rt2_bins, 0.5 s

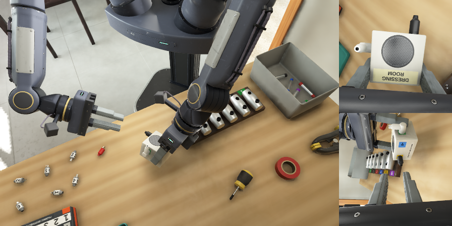R 551 104 125, -31 85 -43, 61 -17 -77, 25. L 561 246 76, 42 -34 -84, -87 10 -48, 70. Camera 733 384 648, -44 -26 -86, -43 90 -6

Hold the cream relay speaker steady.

0 130 126 130 128 128 128 197 135 137 125 116 144 194 116
